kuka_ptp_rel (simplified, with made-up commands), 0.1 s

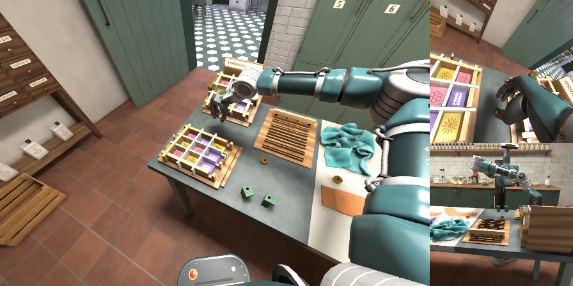R joints 103 42 -113 95 84 -40 26, 614 -78 117, -1 2 -100, 84 55 0, 21, tips 15 29 124, 24 65 125, 7 65 125, -10 40 66, -21 39 59. Torso joints 639. Base. Camera 130 -11 555, 62 -6 -78, -10 -99 0

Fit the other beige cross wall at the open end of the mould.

PTP_REL {A1 1.11, A2 2.07, A3 -1.19, A4 0.47, A5 -1.50, A6 -0.56, A7 2.95}
GRIP(21.1)
